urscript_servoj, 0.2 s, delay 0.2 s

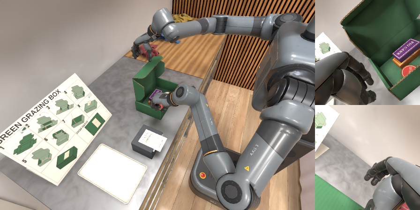R joints 73 30 -59 89 44 -86 68, 663 27 1092, 0 0 -100, 100 0 0, 64, tips 17 6 123, 27 87 125, 6 87 125, -16 87 121. L joints 6 57 -37 135 11 -68 57, 488 179 935, 13 -2 -99, -99 11 -14, 11, tips 17 -33 124, 25 -61 124, 6 -61 124, -13 -40 67. Torso joints 694. Base. Camera 259 657 1555, 30 -59 -75, -89 -45 -1
servoj([1.2812, 0.5199, -1.0253, 1.5564, 0.7604, -1.5016, 1.1870]) # right
rq_move(84) # right
set_thumb([0.017, 0.006, 0.123]) # right
set_index([0.027, 0.087, 0.125]) # right
set_middle([0.006, 0.087, 0.125]) # right
set_ring([-0.016, 0.087, 0.121]) # right
servoj([0.1028, 0.9942, -0.6378, 2.3563, 0.1876, -1.1842, 0.9945]) # left
rq_move(225) # left
set_thumb([0.017, -0.033, 0.124]) # left
set_index([0.025, -0.061, 0.124]) # left
set_middle([0.006, -0.061, 0.124]) # left
set_ring([-0.013, -0.040, 0.067]) # left
set_torso([0.694])
set_base([0.000, 0.000, 0.0000])

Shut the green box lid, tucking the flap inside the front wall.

servoj([1.2804, 0.5193, -1.0261, 1.5563, 0.7587, -1.5016, 1.1878]) # right
set_index([0.027, 0.086, 0.125]) # right
set_middle([0.006, 0.086, 0.125]) # right
servoj([0.1027, 0.9940, -0.6374, 2.3556, 0.1873, -1.1855, 0.9953]) # left
set_base([0.000, 0.000, -0.0003])
